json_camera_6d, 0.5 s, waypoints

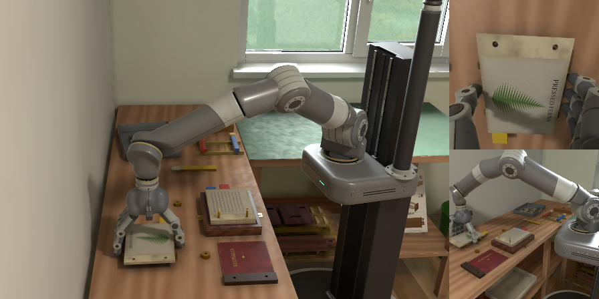R -210 254 1525, -3 91 42, -99 2 -12, 149, tips 0 -88 176, 30 85 179, 0 85 179, -30 85 178. Base. Camera 913, 3 -91 -42
{"arm": {"position": [-0.210, 0.254, 1.525], "rotation": [0.117, 0.420, -0.900, -0.993, 0.019, -0.120], "gripper": 0.149, "thumb": [0.000, -0.088, 0.176], "index": [0.030, 0.085, 0.179], "middle": [0.000, 0.085, 0.179], "ring": [-0.030, 0.085, 0.178]}, "base": [0.000, 0.000, 0.000]}

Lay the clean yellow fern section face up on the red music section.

{"arm": {"position": [-0.210, 0.255, 1.525], "rotation": [0.117, 0.420, -0.900, -0.993, 0.019, -0.120], "gripper": 0.123, "thumb": [0.000, -0.076, 0.176], "index": [0.030, 0.069, 0.178], "middle": [0.000, 0.069, 0.178], "ring": [-0.030, 0.073, 0.178]}, "base": [0.000, 0.000, 0.001]}
